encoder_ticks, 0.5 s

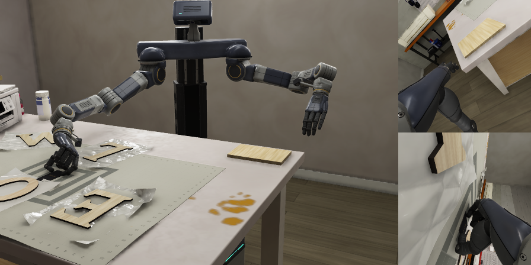R joints 42 78 -41 14 85 -45 -119, 735 -582 2, 57 -51 -64, 67 75 0, 26, tips 16 19 107, 16 76 108, 6 43 74, -10 40 66, -21 39 60. L joints 52 82 -66 58 92 -76 -37, 617 344 47, 0 0 -100, -78 62 0, 96, tips 15 37 106, 21 -130 107, 4 -130 109, -12 -131 105, -31 -125 83. Torso joints 499. Camera 2027 -352 499, -94 17 -29, 19 98 -2
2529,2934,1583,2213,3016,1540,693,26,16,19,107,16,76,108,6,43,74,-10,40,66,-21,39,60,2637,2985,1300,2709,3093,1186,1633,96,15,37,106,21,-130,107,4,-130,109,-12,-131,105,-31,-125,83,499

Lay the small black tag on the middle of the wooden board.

2540,2945,1575,2238,2998,1522,730,11,17,22,106,17,71,106,6,44,69,-10,40,60,-20,40,55,2638,2985,1301,2710,3093,1186,1633,96,15,37,106,21,-131,107,4,-130,108,-12,-131,105,-30,-125,83,499
